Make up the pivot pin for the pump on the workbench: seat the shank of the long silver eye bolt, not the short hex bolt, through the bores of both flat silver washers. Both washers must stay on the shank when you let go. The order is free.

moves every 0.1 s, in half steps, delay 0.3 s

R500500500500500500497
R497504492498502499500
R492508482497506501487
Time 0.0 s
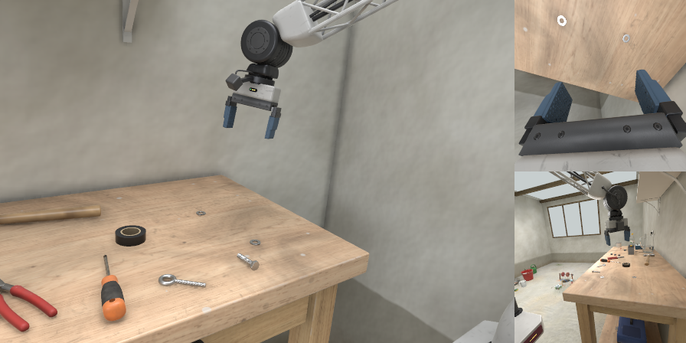C517 R499543473486599492407490535094e635424421

R482516460496514500500
R470524436491520501490
R461532417488526502500
R457538406488532504490
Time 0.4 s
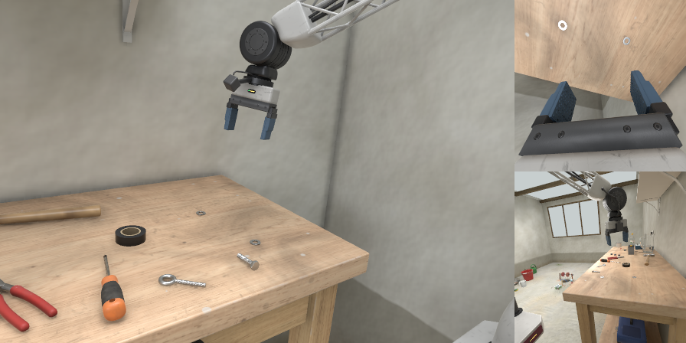C517 R498544471486599491408490538081e634424421

R454542401488534504500
R455544399487534505493
R457546400486534507500
R456550402486532507494
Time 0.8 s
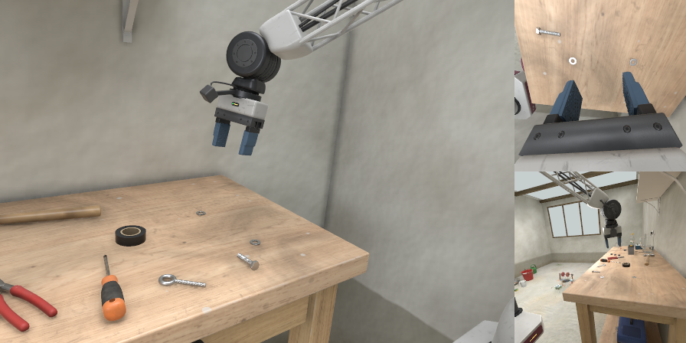C517 R490551453482598487418493557061e630425420

R456554404488532508500
R457556404488532508500
R459560405490532509500
R460564408490530509500
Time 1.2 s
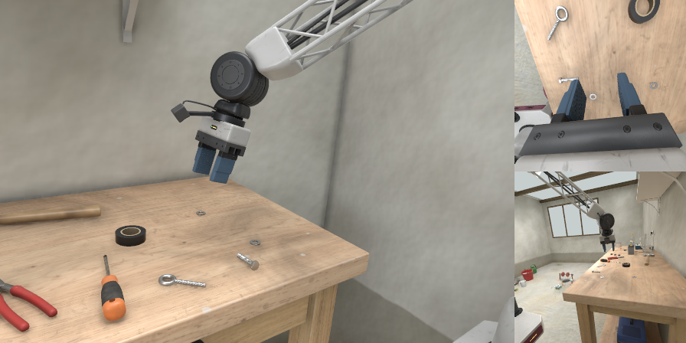C517 R481561432475595483434496575048e623427418

R464564416490528509500
R467560423492526508497
R474550442495520507500
R484534461496514505497
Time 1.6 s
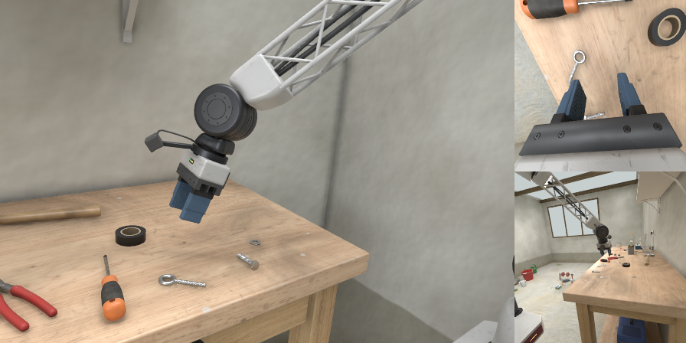C517 R472574413466593483452498588048e614430415

R491516481497508503497
R495506491
hold
hold
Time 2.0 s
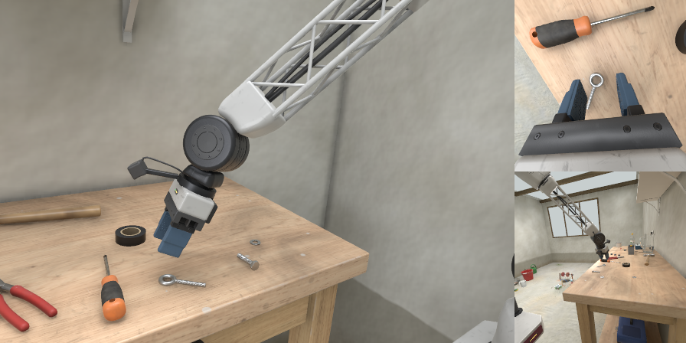C517 R468583402461591485465500594045e605434411

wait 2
R501508498
R502516496
R503530493
R504538491
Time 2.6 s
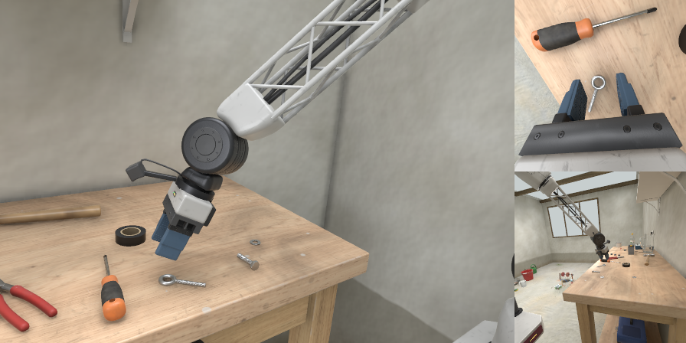C517 R467583402460590485465500594045e604434411

R504536491
R502524494502502501500
R501512498
R500504500500500500500
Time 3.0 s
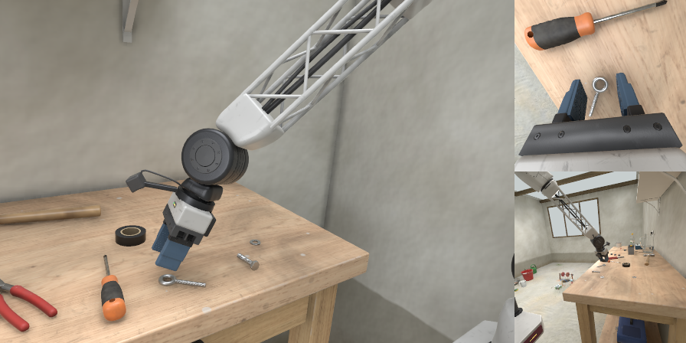C517 R468588400460591485465500594045e601436410

hold
hold
hold
R494508498
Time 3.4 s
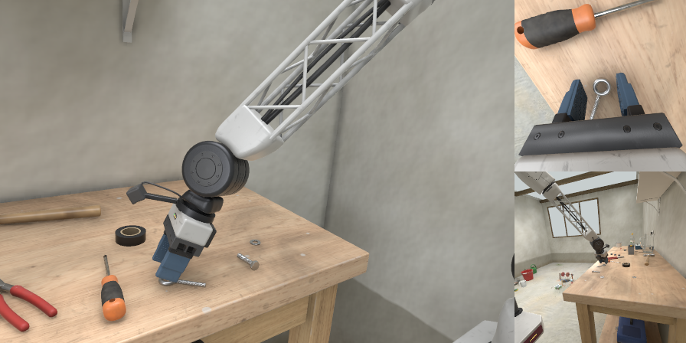C517 R468592399460591486466500594045e599437410

R491516496
R491520496
R494518498
R498512499
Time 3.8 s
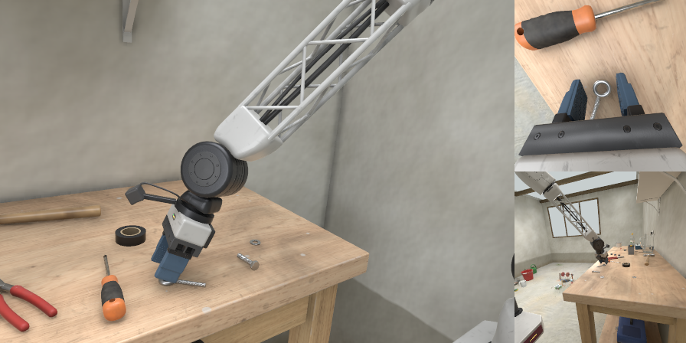C517 R467593399460591485465500594045e599437410

hold
hold
R500500500500502500460
R500502500500502500460
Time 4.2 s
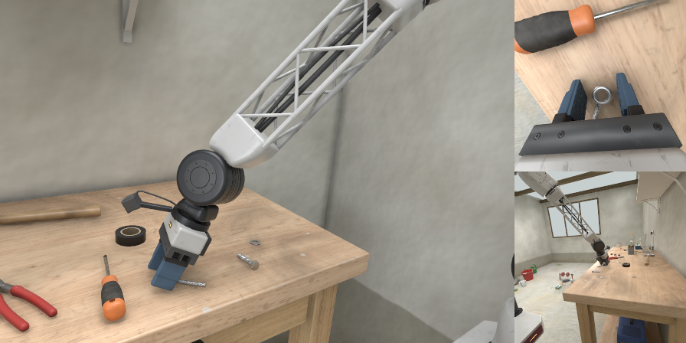C517 R466596399460591485465500594045e595438410

R500502500500500500460
R500500500
R500498500500500500460
hold
hold
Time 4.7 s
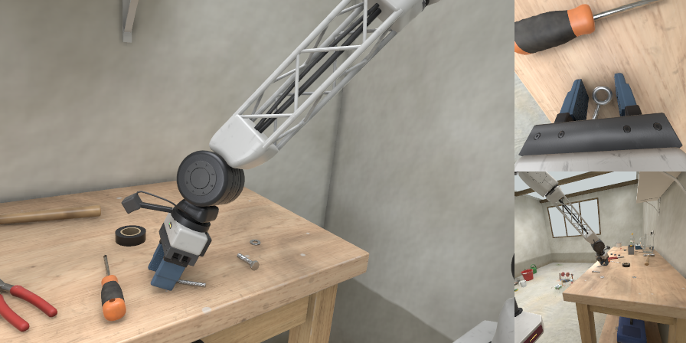C517 R466596399460591486466500594034e595439410

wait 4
R504486502500498500500
R507468505500494500500
R521440517500488500500
R536426532500482500500
R560432553500478500500
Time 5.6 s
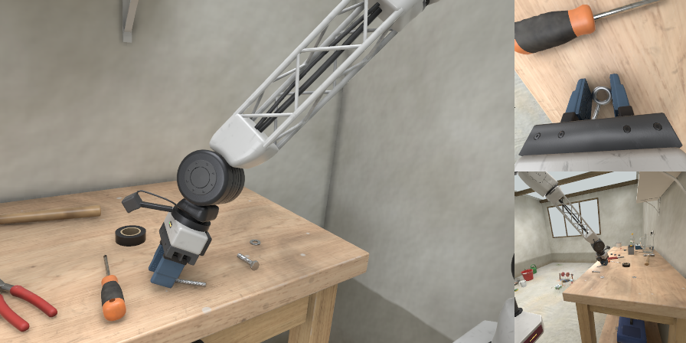C517 R467595399460591485466500594030e596438410

R582458569501476498500
R593480580500474500500
R597496584500474500500
R597500586500474500500
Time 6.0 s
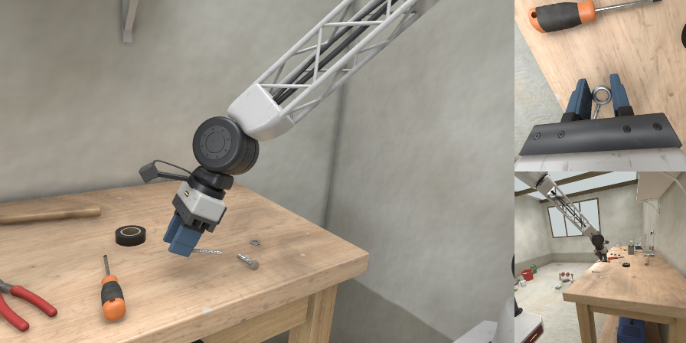C517 R474582405462590481455500589030e610433413

R598502586501474498500
R598500586501474498500
R599502584501476498500
R599502584501474498500
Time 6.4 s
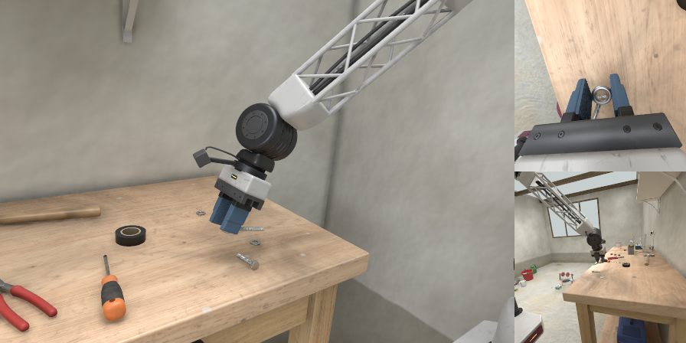C517 R494579422466590474439500579030e626431417

R597502586501474498500
R595504585501476498500
R591510579501476498500
R576518566501478498500
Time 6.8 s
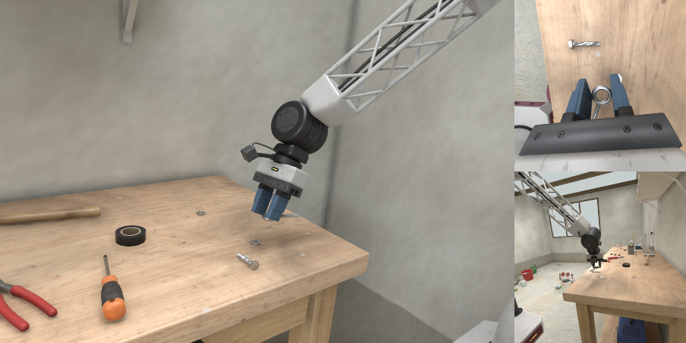C517 R514579440471590468426500567030e639430418

R560530553501482498500
R543540537501486498500
R529544525500490500500
R517546516500492500500
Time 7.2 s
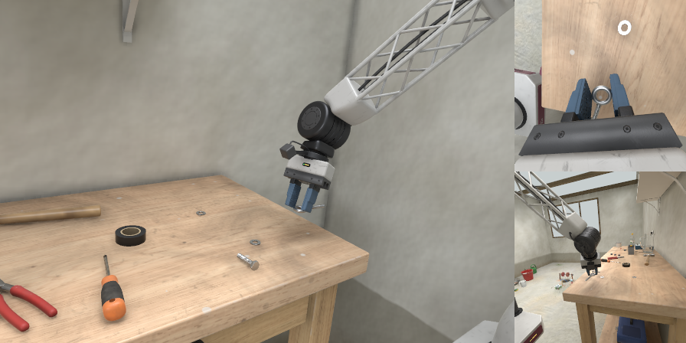C517 R532581456477590464415500553030e644430419

R511544509
R508538506503496499500
R505530504
R503518503500498500500
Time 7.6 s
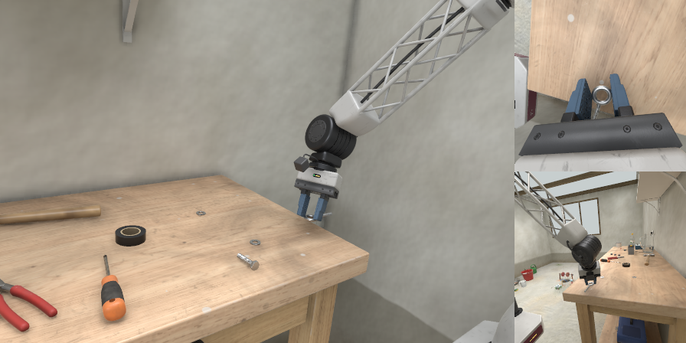C517 R539589462480590462411500546030e640431423

hold
R500500500
hold
hold
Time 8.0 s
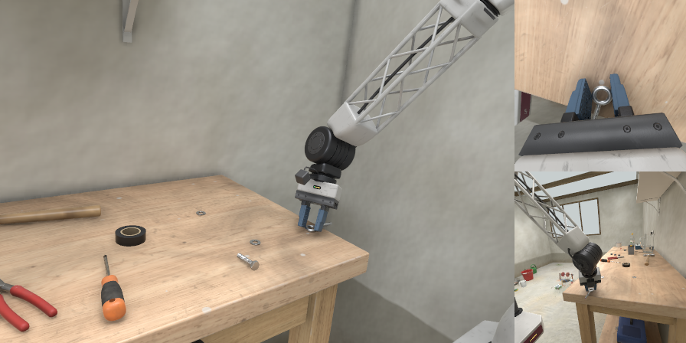C517 R540596463481591462410500544030e636433426

R500500500500500500516
hold
hold
hold
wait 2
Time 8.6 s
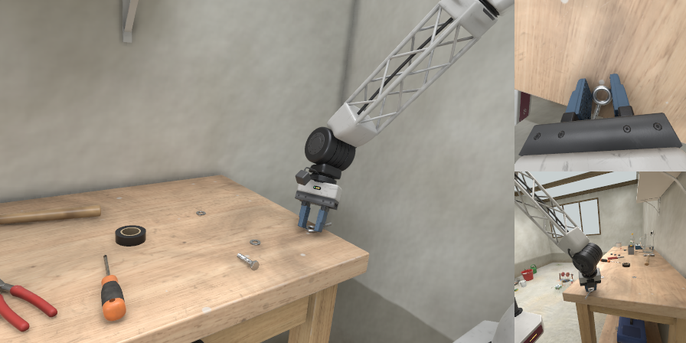C517 R540596463481591462410500544030e636433426

R498494499
R496482498501502498500
R493460495503504497500
R488436493505506498500
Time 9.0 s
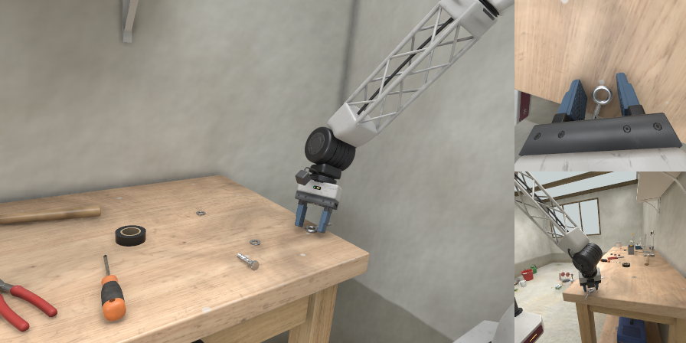C517 R540596463481591462410500544046e636433426

R468432483511514494500
R442450467520524489500
R423476457525530482496
R418494453526534480500
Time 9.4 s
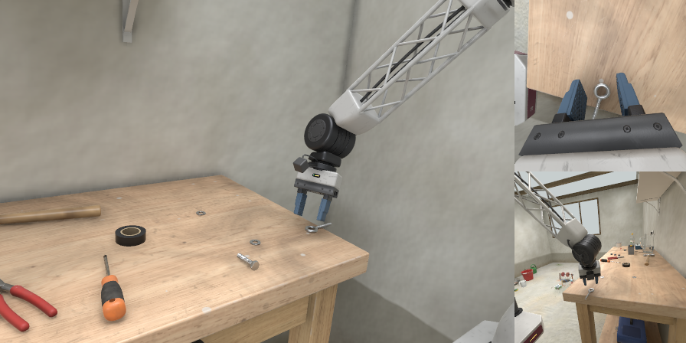C517 R538586462481592465412500547046e641431422

R420508454526534480495
R423518457523532481500
R433528464518528484500
R451540473512520488500
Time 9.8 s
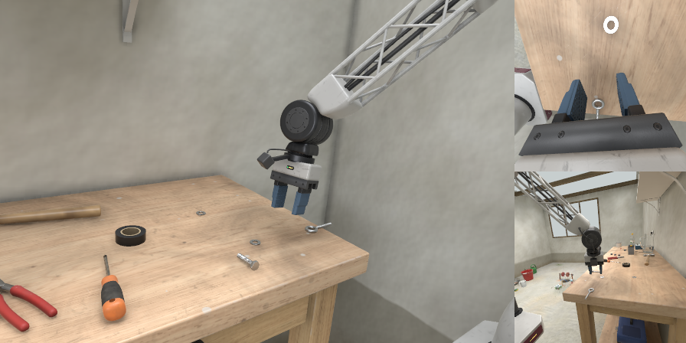C517 R523582453488598486424501565046e639428419

R468544483508514490500
R482542490
R492528494501504498500
R499516497
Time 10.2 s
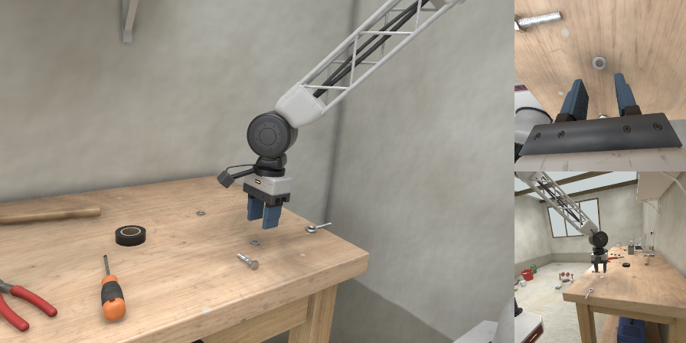C517 R510588446498600499437500577041e623430420

hold
R500500500
hold
hold
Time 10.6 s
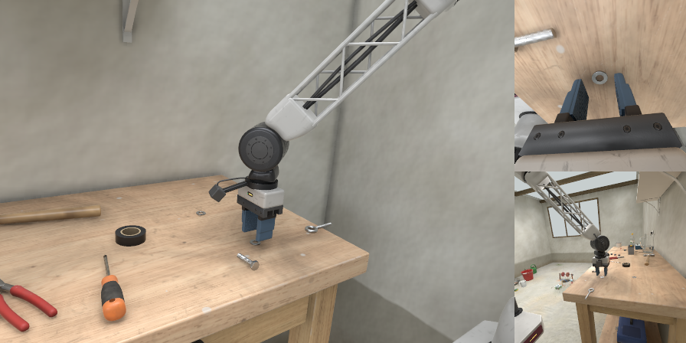C517 R508593445500600500439500579041e616433421

R500508500
R500518500
R502524501
R502524501
R500516500
hold
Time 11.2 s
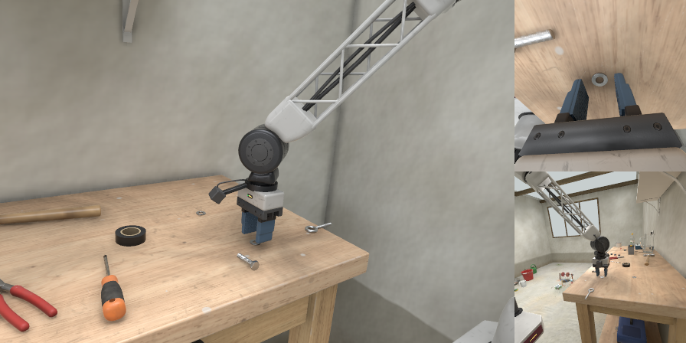C517 R508595445500600500439500579041e615433421

hold
R500502500500500500460
hold
hold
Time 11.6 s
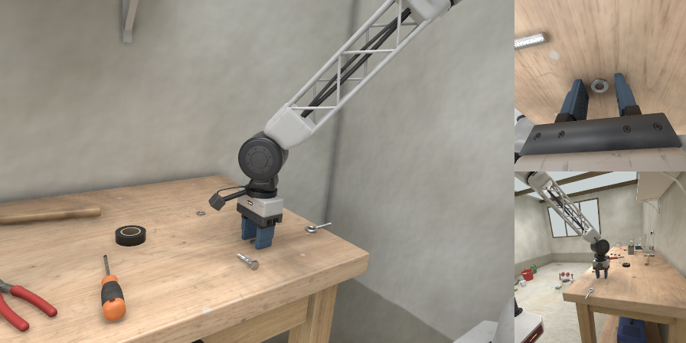C517 R508598445500600500439500579040e613434422

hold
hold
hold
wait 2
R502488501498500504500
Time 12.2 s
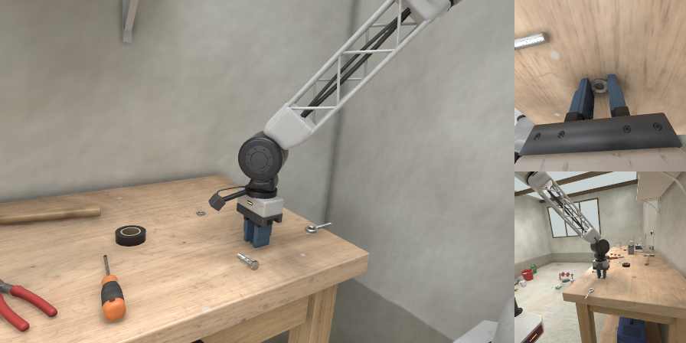C517 R509598445500600500439500579023e613434422

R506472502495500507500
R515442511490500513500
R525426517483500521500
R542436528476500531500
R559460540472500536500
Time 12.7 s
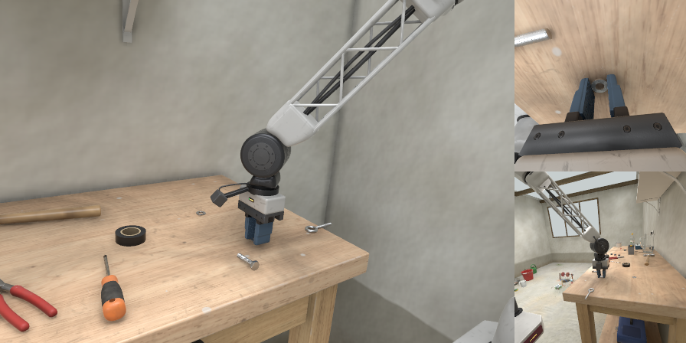C517 R509596445498600499439500579022e616433421

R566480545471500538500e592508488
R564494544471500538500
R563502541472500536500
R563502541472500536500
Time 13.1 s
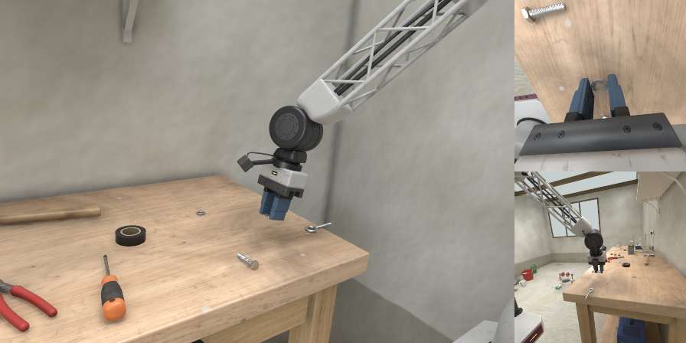C517 R517583451478596483439500579024e636429420

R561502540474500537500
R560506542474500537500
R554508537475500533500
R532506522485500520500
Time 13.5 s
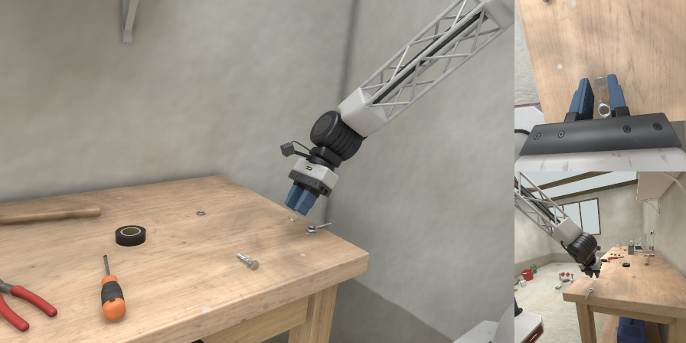C517 R531583460454581464439501579021e649433417

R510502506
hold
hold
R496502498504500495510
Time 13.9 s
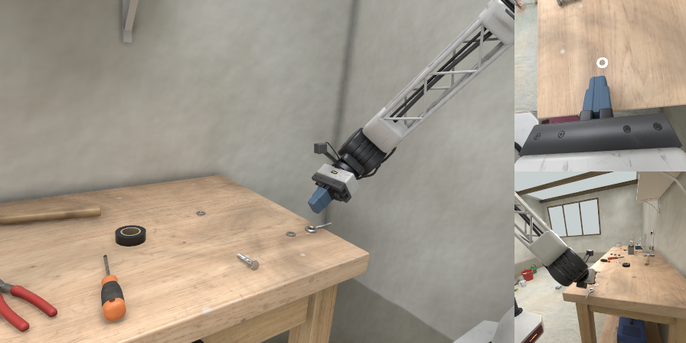C517 R541584467438563453439500579000e650438419

R493504495509500489515
R487508490518500477500
R481510488525500465527
R478514486530500458500
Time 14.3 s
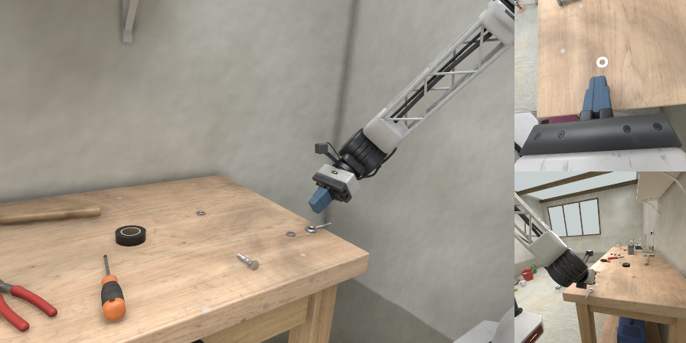C517 R541584467439564453439500579000e650437418

R476516484533500457516
R475516483533500457500
R474516485532500459503
R476520484530500458500
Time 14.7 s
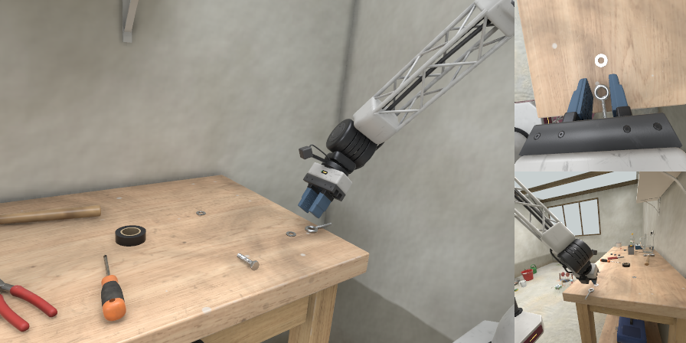C517 R538586465455582465439500579027e649433418

R478524485529500460500
R481522488525500467500
R488514493518500477500
R494508498510500487500
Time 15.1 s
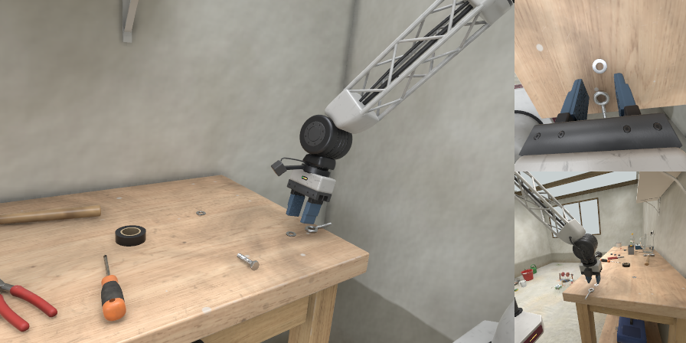C517 R533590461482597486439500579040e640429420

R498504499
hold
hold
R500502500
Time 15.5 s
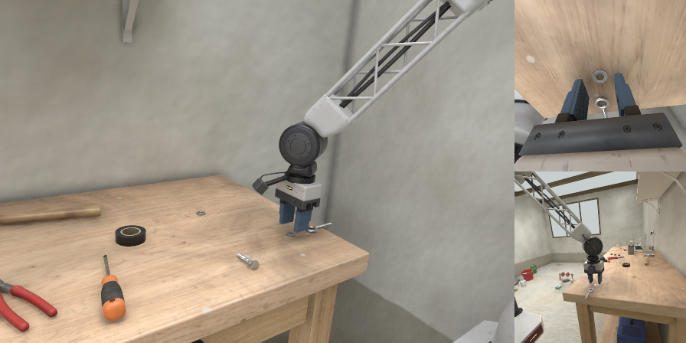C517 R530593459500600500439500579040e630429422

R500510500
R498520499
R498524499
R500522500
R500512500
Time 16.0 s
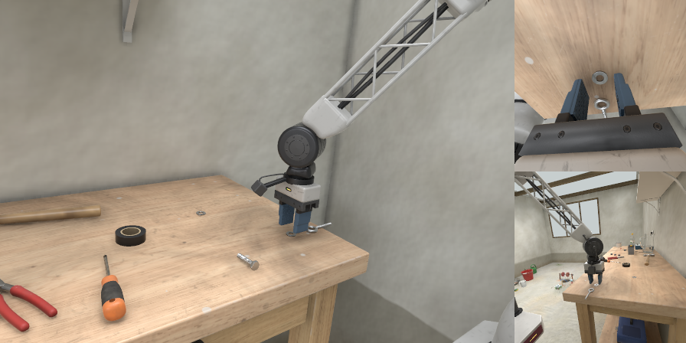C517 R530594459500600500439500579040e629430422

hold
hold
R500502500500500500460
hold
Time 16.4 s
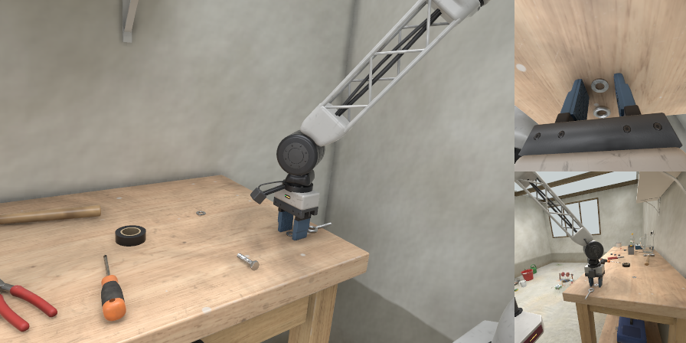C517 R530598459500600500439500579040e626431423

hold
hold
hold
hold
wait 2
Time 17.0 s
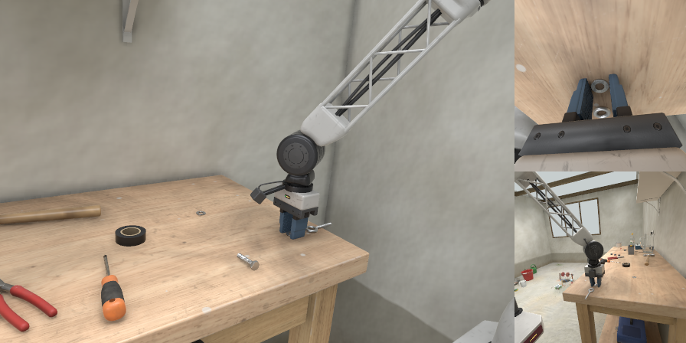C517 R529598459500600500439500579023e626431423

R504490502496500505500
R507478505492500510500
R513466510485500520500
R522464514480500528500
R530468517473500534500
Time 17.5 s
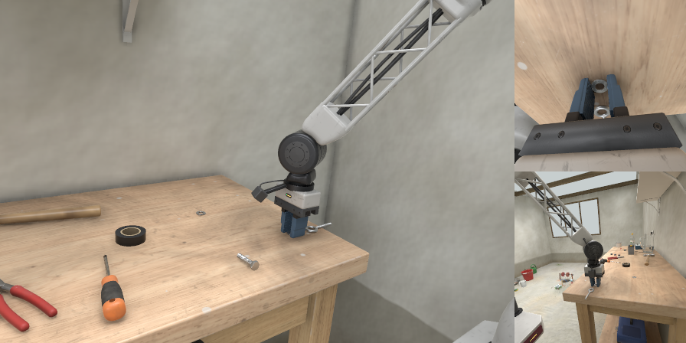C517 R530597459498600498439500579022e627430423

R531478519471500538500
R532486522468500541500
R536490523468500541500
R537492526467500543500e530530495
